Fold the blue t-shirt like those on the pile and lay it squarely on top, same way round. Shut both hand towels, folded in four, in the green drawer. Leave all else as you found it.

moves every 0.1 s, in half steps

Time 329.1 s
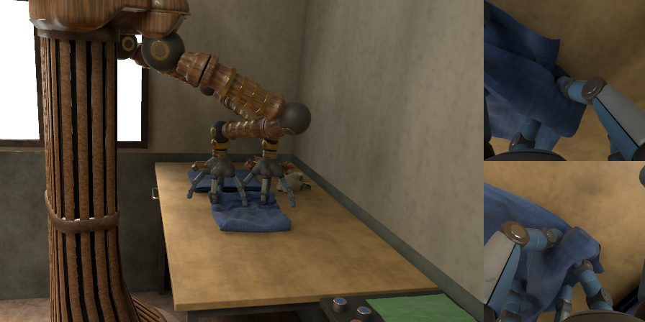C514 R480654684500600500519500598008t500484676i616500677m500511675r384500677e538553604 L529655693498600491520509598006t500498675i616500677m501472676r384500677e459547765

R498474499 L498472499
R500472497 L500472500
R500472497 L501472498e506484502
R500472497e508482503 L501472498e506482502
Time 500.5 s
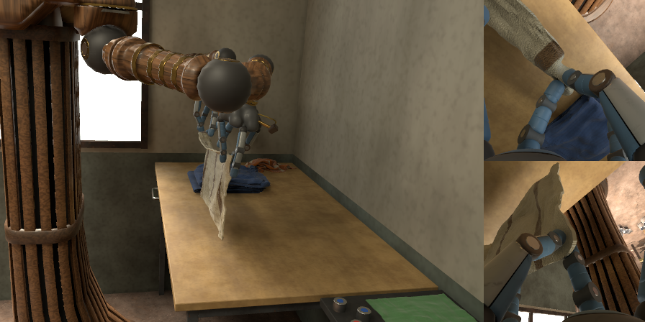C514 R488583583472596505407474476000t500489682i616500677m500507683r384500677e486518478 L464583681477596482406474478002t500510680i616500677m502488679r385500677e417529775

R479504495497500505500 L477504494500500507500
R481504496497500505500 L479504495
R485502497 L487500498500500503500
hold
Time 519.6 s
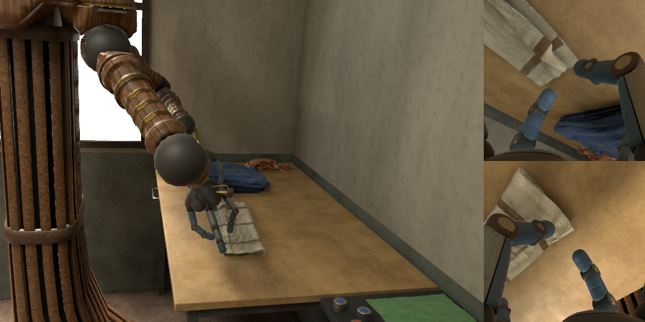C514 R487643582538592509409539489040t500470679i646500657m500530679r354500657e466558475 L472643685538592509409539484040t500530679i646500658m500470679r354500657e402556771

R499474492501510513500e499492494 L490476493499504512500
R499474492501510513500e497494493 L489476495499506512500
R496476492501510513500 L489476495501506513500
R497478493500510510500 L490476493499506512500
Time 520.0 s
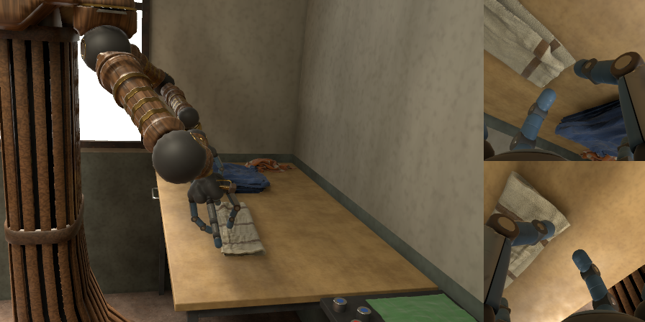C514 R486639581531595507405531496040t500470679i646500657m500530679r354500657e466556473 L470639684531595508406532487040t500530679i646500658m500470679r354500657e407552772

R499478492500508510500 L490478493499506512500
R500480493500508510500 L492480494500504510500
R499482494501506508500 L493484495500504507500e519480501
R498490496501504506500 L494490498499502504500
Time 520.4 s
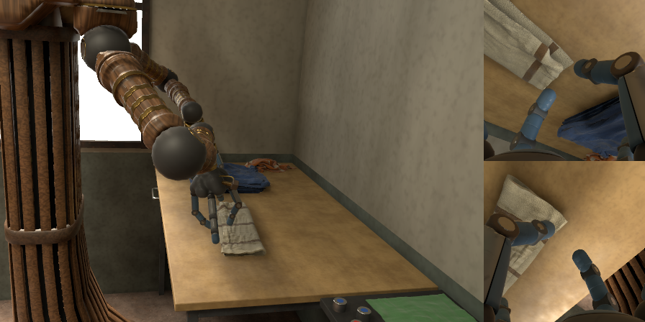C514 R486634579524597506403524502040t500470679i646500657m500530679r354500657e466553472 L468635683524597506403524491040t500530679i646500658m500470679r354500657e410548772

L496496499
hold
R497498500
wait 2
R502502504500506500500t500495500m500505500 L506502502499498502500
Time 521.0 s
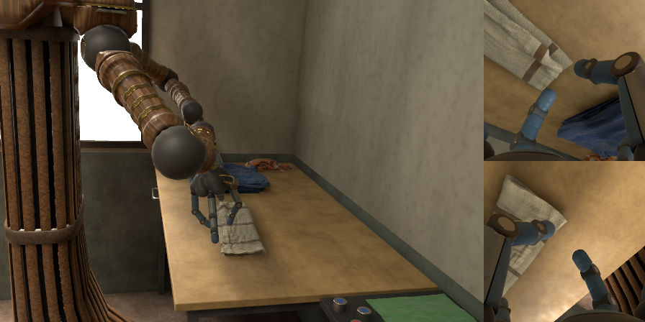C514 R486634579523597506403523502040t500470679i646500657m500530679r354500657e465553472 L468635683523597506403524490040t500530679i646500658m500470679r354500657e411547772

R509502509500514503500t500489500m500511500 L514504505498498503500
R510502510502516504500t500486500m500514500 L517506504499496504500
R509502511502516504500m500511500 L518508505499496504500
R509504511502518504500 L517510504497496505500
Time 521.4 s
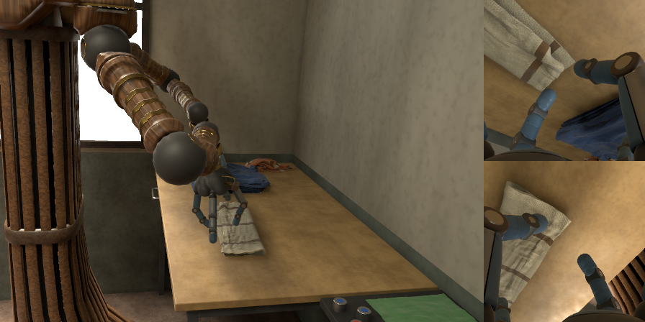C514 R488635581521598505403521513066t500457679i646500657m500542679r354500657e466557474 L472636684520598506403521488040t500530679i646500658m500470679r354500657e413548771

R511504512502518504500e500532522 L518508505497496505500
R511504512502520504500 L517508504498496506500
R512504511502520504500 L517512504499496504500
R514504512501520506500 L518512503498496503500
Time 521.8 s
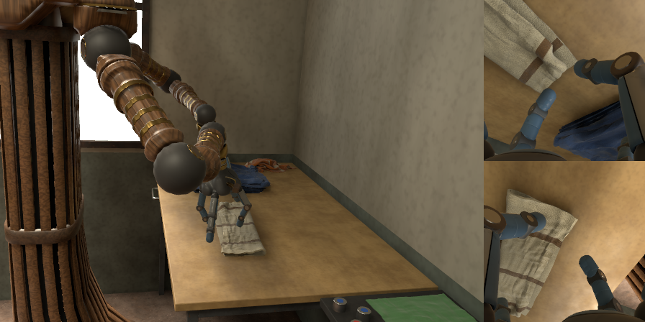C514 R491636584519598503406517528070t500455679i646500657m500544679r354500657e465564478 L476639685516599505403516484040t500530679i646500658m500470679r354500657e414548770

R511506512501520506500 L517512504497496505500
R511506515502522504500 L515514506498494506500
R511506512502522504500 L515516506498494506500
R511508512502522504500 L514516505498496506500e515502493
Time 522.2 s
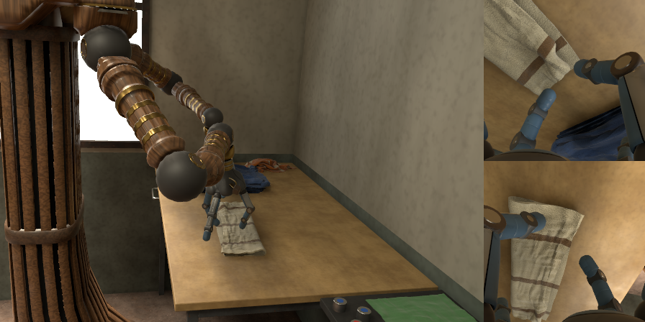C514 R494637586515599502410513542070t500455679i646500657m500544679r354500657e466569483 L479642686512599503403512481040t500530679i646500658m500470679r354500657e416550769

R512508511502522504500 L512516504498496506500e515502493
R514508512502524504500 L510516502497494505500e510506492
R512508514501524506500 L509516501497494505500e507510493
R511510512501524506500 L506518502499498504500
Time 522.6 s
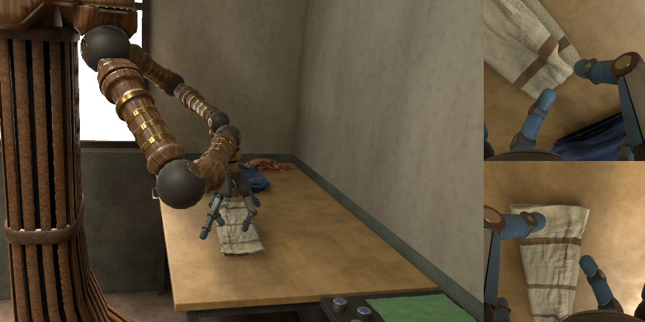C514 R497640589511599500420508559070t500455679i646500657m500544679r354500657e465575488 L482646687506600502403507476040t500530679i646500658m500470679r354500657e418551768

R510510514504524505500 L504518501499500504500
R512508511502524504500 L504518501498498503500
R509510511502524504500 L504518501
R511510512502524504500 L502520501499500502500
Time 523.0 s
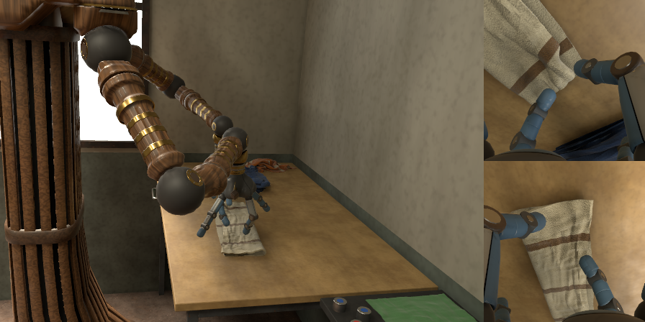C514 R500642592507600501432504573070t500455679i646500657m500544679r354500657e464581492 L484650687504600501403504475040t500530679i646500658m500470679r354500657e419554766

R511510512502524504500 L502520501
R509510511500522503500 L503520500500500503500
R509508511500522503500 L501520498500500503500
R509508511500524503500 L500518500
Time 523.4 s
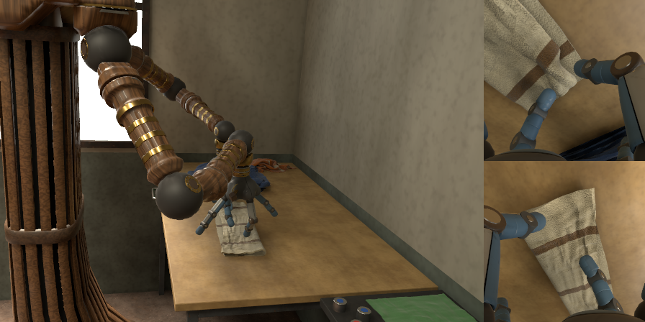C514 R502645595504600500446502584070t500455679i646500657m500544679r354500657e463586497 L484655687501600500403501476040t500530679i646500658m500470679r354500657e420556765

R509510511499524502500e492526529 L499518502499500502500
R508510510499522502500 L499518502
R508510510502522501500 L498516499
R507512507500520500500 L498508499500500500500
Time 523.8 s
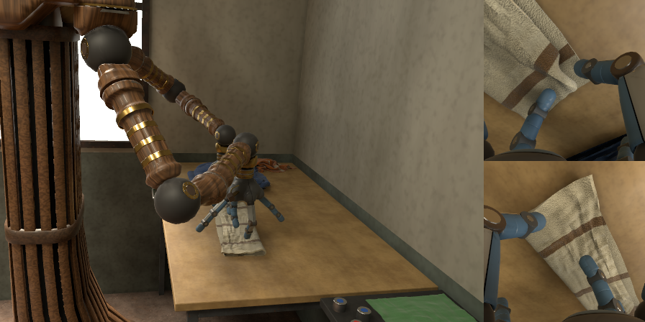C514 R504647597502600500462501593070t500455679i646500657m500544679r354500657e461591503 L484659687500600500403500476040t500530679i646500658m500470679r354500657e420558764

R504514508499520502500
R505514506499520502500
R504516505502518501500
R502520504502516501500
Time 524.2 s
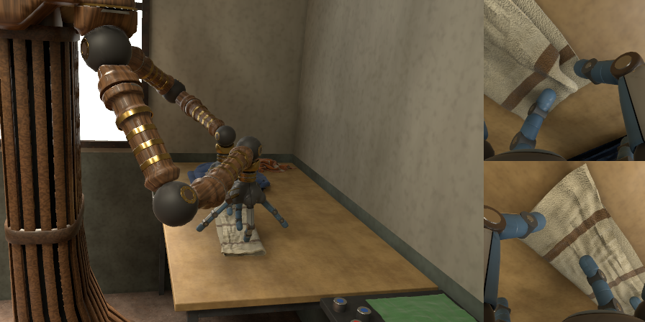C514 R506650599500600499475501597070t500455679i646500657m500544679r354500657e459594506 L484660687500600500403500476040t500530679i646500658m500470679r354500657e420558763

R500526503500514500500
R502538501500510500500
R503544500500506500500 L498500499
R500528500
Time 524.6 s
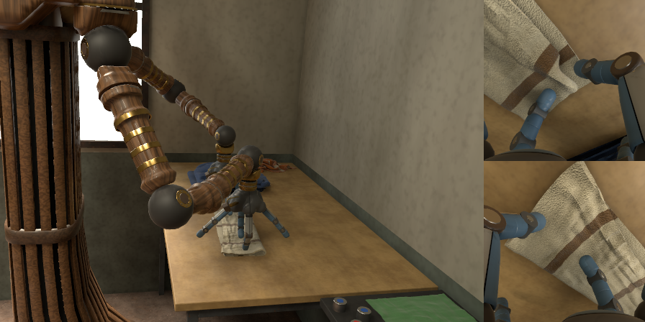C514 R506659599499600500484500599070t500455679i646500657m500544679r354500657e457597508 L484660687500600500403500476040t500530679i646500658m500470679r354500657e420558763

hold
L498498499
hold
hold
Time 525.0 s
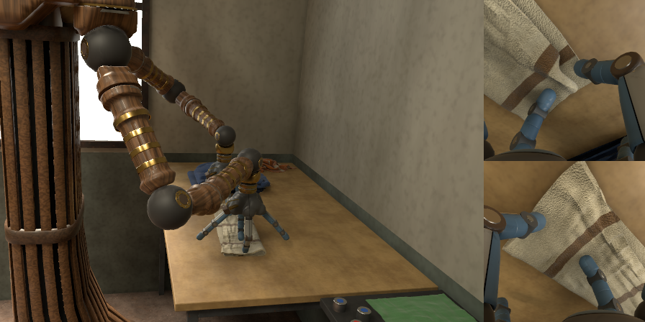C514 R506660599500600500484500599070t500455679i646500657m500544679r354500657e456597508 L484660687500600500403500476040t500530679i646500658m500470679r354500657e420558763

R498502499
R498504499
R498504499
R498504499
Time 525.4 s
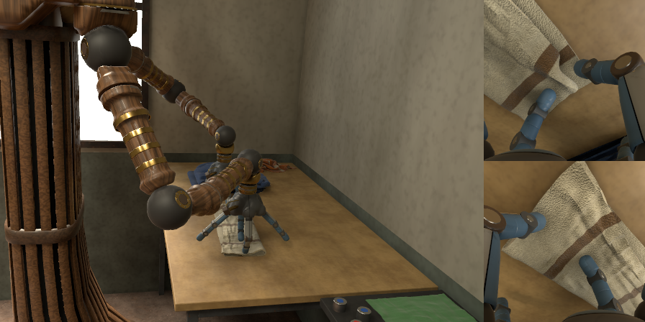C514 R506660599500600500484500599069t500455679i646500657m500544679r354500657e456597508 L484660687500600500403500476040t500530679i646500658m500470679r354500657e420558763

hold
R498502499m500501500
R498504499
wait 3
R498504499
Rt500499500m501501501
hold
hold
R498504499m500502501
hold
hold
Rt500504500m500496500
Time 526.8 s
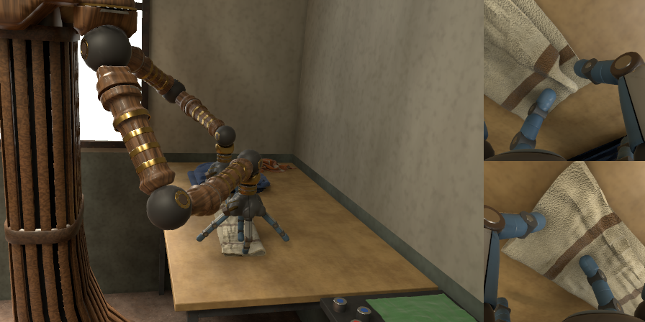C514 R506661600500600500484500599070t500455679i646500657m500544679r354500657e456597509 L484660687500600500403500476040t500530679i646500658m500470679r354500657e420558763

hold
R498506499t500505500
Rt500504500m500496500
R498504499t500504500m500496500
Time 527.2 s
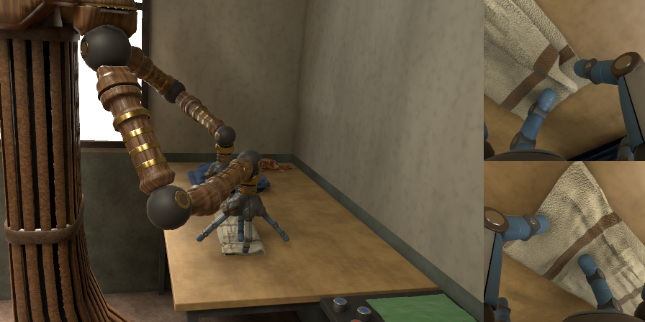C514 R506661600500600500484500599061t500460679i646500657m500541678r354500657e456597509 L484660687500600500403500476040t500530679i646500658m500470679r354500657e420558763

Rt500504500
Rt500504500m500496500
Rt500504500m500496500
Rt500504500m500496500
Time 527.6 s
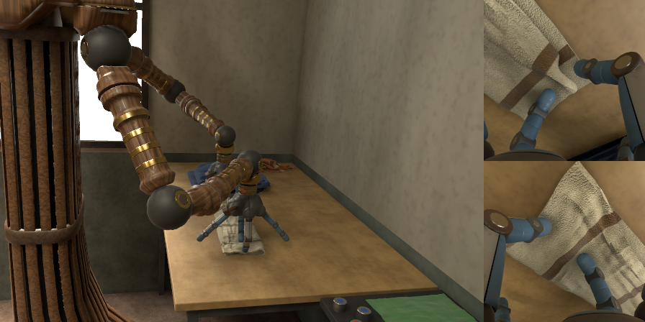C514 R507661600500600500484500599054t500465678i646500657m500538678r354500657e456597509 L484660687500600500403500476040t500530679i646500658m500470679r354500657e420558763

Rt500504500m500496500
Rt500504500m500496500
Rt500504500m500496500
Rt500504500m500496500
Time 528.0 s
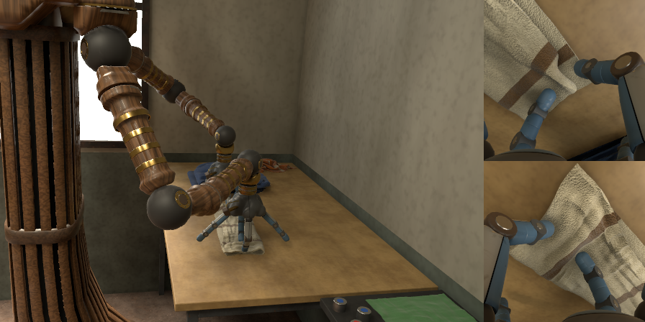C514 R507661600500600500484500599047t500469678i646500657m500536679r354500657e456597509 L484660687500600500403500476040t500530679i646500658m500470679r354500657e420558763

Rt500504500m500496500
Rt500504500m500496500
Rt500504500m500496500
Rm500495500
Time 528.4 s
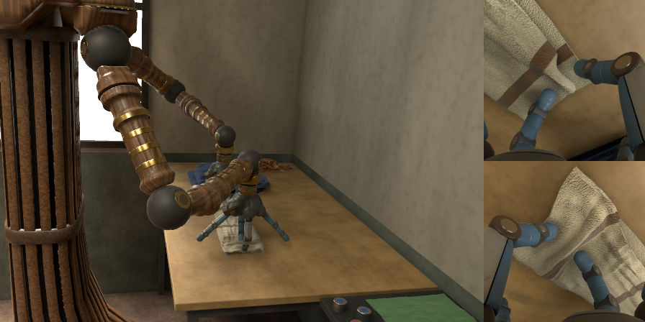C514 R507661600500600500484500599039t500474678i646500657m500532679r354500657e456597509 L484660687500600500403500476040t500530679i646500658m501470679r354500657e420558763

Rt500503501
R497506498t500503501m500495500
Rt500504500m500495500
Rt500505500m500495500
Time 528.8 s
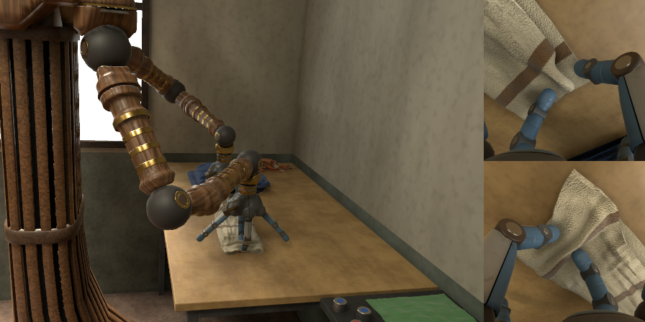C514 R506661600500600500484500599031t500478679i646500657m500528679r354500657e456597509 L484660687500600500403500476040t500530679i646500658m501470679r354500657e420558763

Rt500505500m500495500
R500504497t500504500m500501500
Rt500505500m500501500
R498506496t500505500
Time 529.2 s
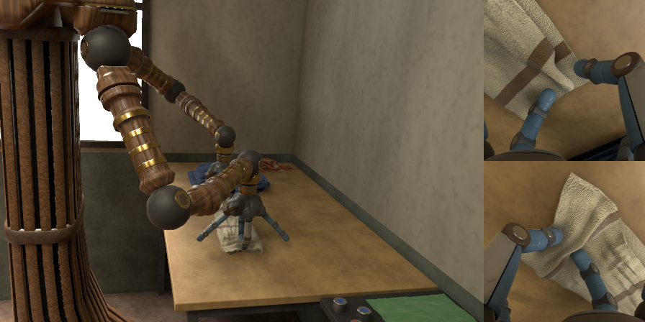C514 R506661600500600500484500599025t500484679i646500657m500528679r354500657e456597509 L484660687500600500403500476040t500530679i646500658m501470679r354500657e420558763

hold
Rt500505500
Rt500505500
Rt500500499m500498499
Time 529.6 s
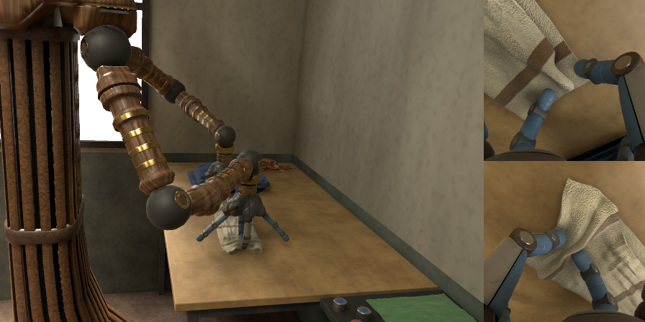C514 R506661599500600500484500599020t500489679i646500657m500529679r354500657e456597508 L484660687500600500403500476040t500530679i646500658m501470679r354500657e420558763

Rt500504497i497500502m500490496r503500502
Rt500508495i493500506m500484493r507500506
R498504499t500511494i492500506m500481491r508500506
Ri492500506r508500506
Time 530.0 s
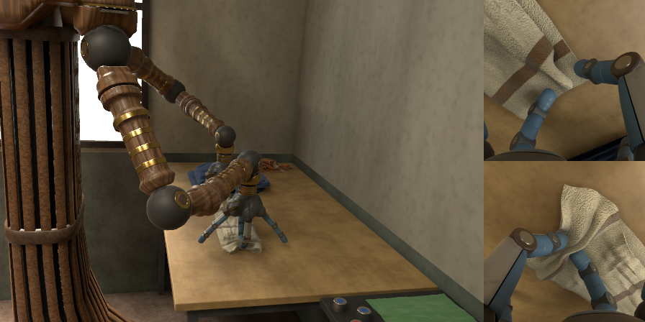C514 R506661600500600500484500599013t500492676i639500663m500524677r361500663e456597509 L484660687500600500403500476040t500530679i646500658m501470679r354500657e420558763

Ri492500506r508500506
R498504499i492500505r508500505
Ri492500505r508500505
Ri492500505r508500505
